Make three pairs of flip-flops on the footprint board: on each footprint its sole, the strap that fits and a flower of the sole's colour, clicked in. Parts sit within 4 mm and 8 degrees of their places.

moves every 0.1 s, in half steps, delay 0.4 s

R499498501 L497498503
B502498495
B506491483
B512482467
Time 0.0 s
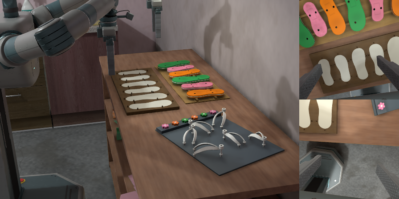C523 R459632643500600500511500401128e423579567 L505627763500600500511500401128e434574809

B518473453
B522467441
R499502493 B524462432
B524460428
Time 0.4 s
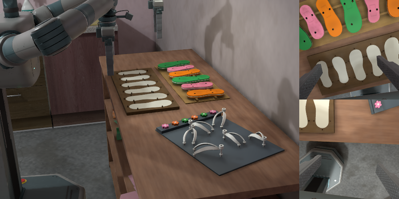C523 R458631638500600499508499400128e422579564 L508627758500600499508499400128e437574806

L493494501 B524461430
B522465436
B519470445
B514478458
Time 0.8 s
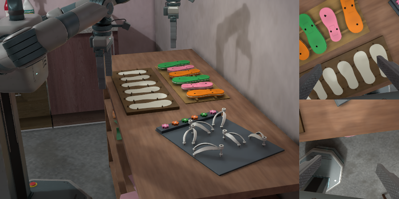C523 R456632602499600500490500401128e407579539 L526628710499600500490500401128e462574775

B509487474
hold
hold
hold
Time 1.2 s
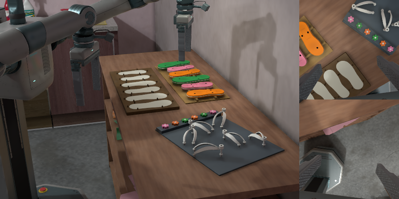C523 R446632571500600500474500403128e386579514 L533627666500600501474501403128e483573735

hold
hold
hold
hold
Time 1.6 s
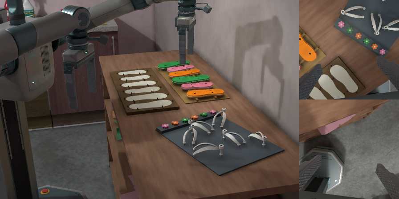C523 R443632565500600500470500405128e380579509 L534627656500600500470500405128e487574726

hold
L506512519500498500460
L517526534499496499460
L531548556500490500460
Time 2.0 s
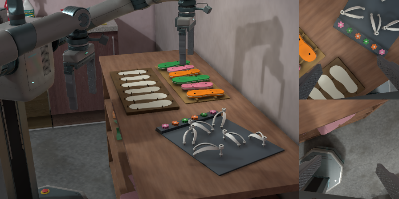C523 R443632563500600500470500405128e380579509 L534627655500600500470500405128e487574725

L543560572500486500479
L549572585500482500500
L550574589499482499500
L552576591499480499500
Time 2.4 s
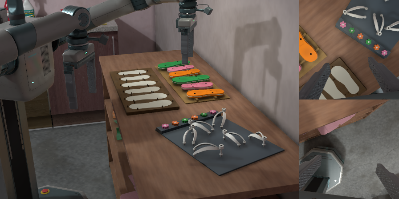C523 R443632564500600500470500405128e380579509 L535629657500600500471500404089e488575727

L550576592500480500500
L552578591500480500500
L552578591500480500500e504542531
L553578589500482500500
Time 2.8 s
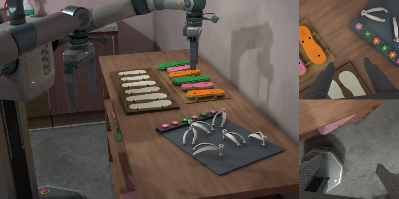C523 R443632564500600500470500405128e380579509 L544642672500600500481500402068e489582735

L552576591501482499500
L549576588501482499500
L548572583500482497500
L541568573499484499500
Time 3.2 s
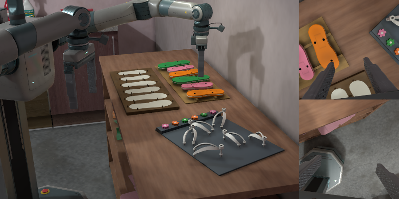C523 R443632564500600500470500405128e380579509 L553655687500600500493500400068e490590743

L535560560499488499500
L523550541
L513540526501496499500
L506524513
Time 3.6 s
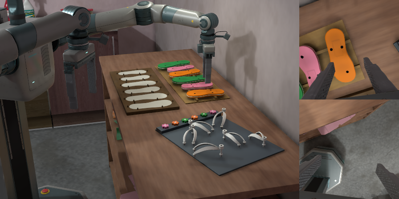C523 R443632564500600500470500405128e380579509 L562668701500600500503500400068e490597748

L500510506
hold
hold
hold
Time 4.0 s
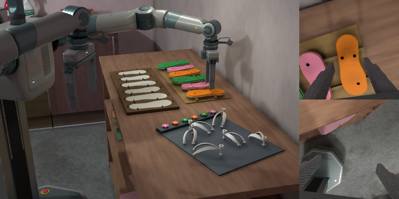C523 R443632564500600500470500405128e380579509 L566677708500600499507499400068e491603749

hold
hold
L496496501
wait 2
L497496500
hold
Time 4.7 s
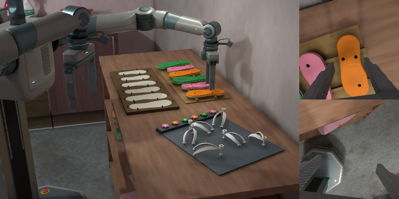C523 R443632564500600500470500405128e380579509 L566678709500600500508500400068e491603749

hold
L497510500
L499524499
L499536499
L499540499
L499536501
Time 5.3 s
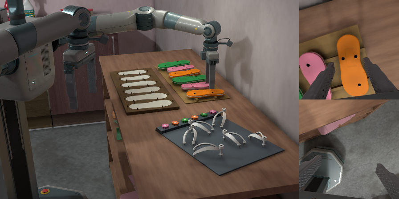C523 R443632564500600500470500405128e380579509 L566677708500600500508500400068e490603749

L499528501
L499514501
L497506500
hold
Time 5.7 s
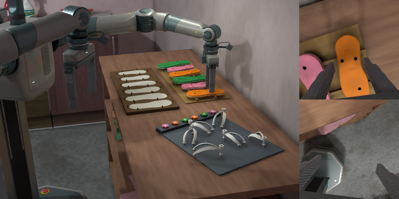C523 R443632564500600500470500405128e380579509 L566683708500600500508500400068e491606748

L497498500500500500471
L499498501
hold
hold
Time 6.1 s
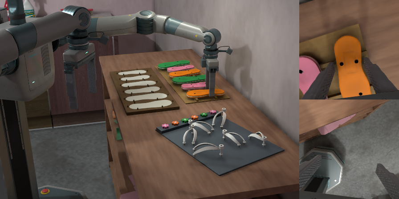C523 R443632564500600500470500405128e380579509 L566686708500600500508500400068e491608748

hold
L497498500
hold
hold
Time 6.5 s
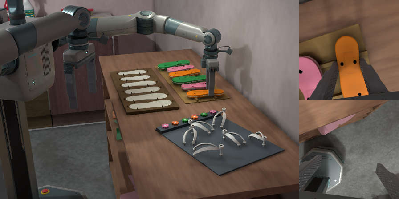C523 R443632564500600500470500405128e380579509 L566686708500600500508500400047e491608748

L496476501
L491454502500498500500
L476438506500486500500
L457440509500470500500
L440454514500448500500e480462556
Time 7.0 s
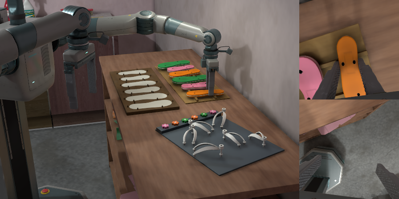C523 R443632564500600500470500405128e380579509 L566686708500600500508500400042e491608748

L433468515499432501500
L427480514499422501500
L427488514499418501500
L427492514499416501500
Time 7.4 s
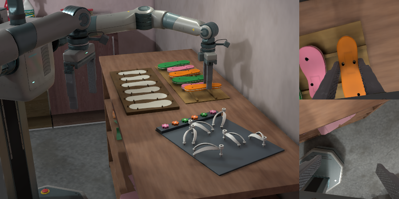C523 R443632564500600500470500405128e380579509 L563679709500600500514500401042e490603752

L425494516500416503500
L425496516500416503500
L425496516500418503500
L425498516499418501500e472490547
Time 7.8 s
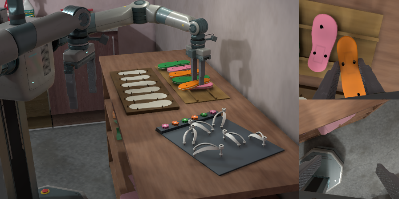C523 R443632564500600500470500405128e380579509 L550674711501600500559499419042e485598764

L425498516499416501500e472488544
L425498516500416500500
L427498514500416500500
L427498514499416501500
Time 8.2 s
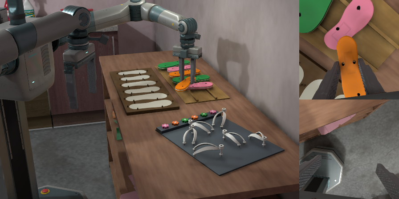C523 R443632564500600500470500405128e380579509 L538674714500600500590500456042e480597773

L427498514499416501500
L427498514499416501500
L424498514501418501500e474494531
L425498516500418503500
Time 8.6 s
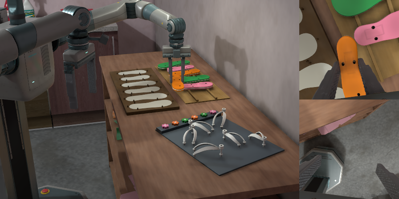C523 R443632564500600500470500405128e380579509 L526674716501600500600499503042e474595782

L427496514499418501500
L427498514499416501500
L427498514500416500500
L427498514501416501500
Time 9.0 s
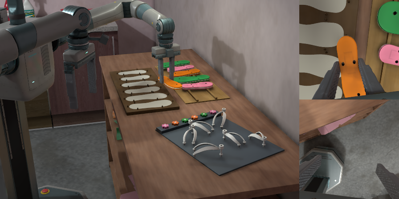C523 R443632564500600500470500405128e380579509 L514674718500600500587500550042e469595789

L427500514501416501500e471502531
L425502516500416503500e470502529
L425506516500418500500
L427512514500422500500
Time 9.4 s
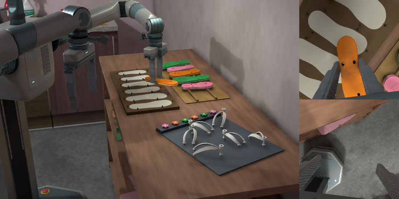C523 R443632564500600500470500405128e380579509 L502674721501600500553500585042e463596795

L428520513500432500500
L444528510500452503500
L463534506
L481526503
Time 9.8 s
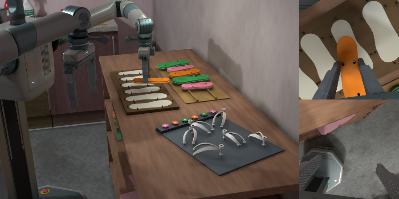C523 R443632564500600500470500405128e380579509 L491675723500600500513500599042e458597801

L493514501500498500500
hold
L497498500
hold
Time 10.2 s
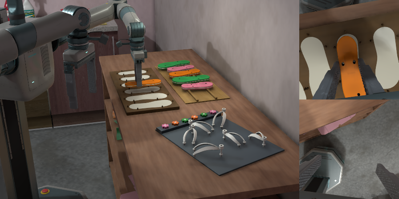C523 R443632564500600500470500405128e380579509 L481680725500600500481500598042e454600804

hold
L497506500
L496516501
L496522501
